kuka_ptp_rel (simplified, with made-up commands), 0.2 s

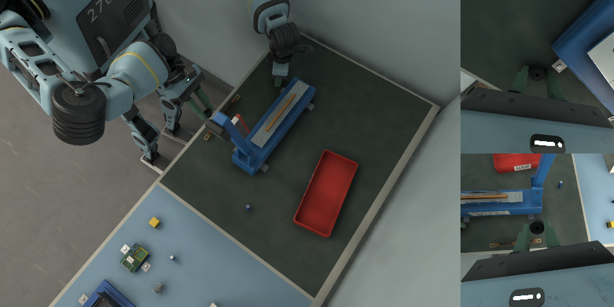R joints 104 21 -120 125 -142 88 -70, 428 -98 176, 69 -12 -71, 2 -98 18, 26. L joints 55 24 -53 73 -133 90 60, 512 205 18, 1 0 -100, 42 -91 0, 36. Torso joints 510. Base. Camera 773 -463 1055, -23 31 -92, 85 52 -4

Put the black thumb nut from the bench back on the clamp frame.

R: GRIP(0.2)
L: GRIP(0.0)
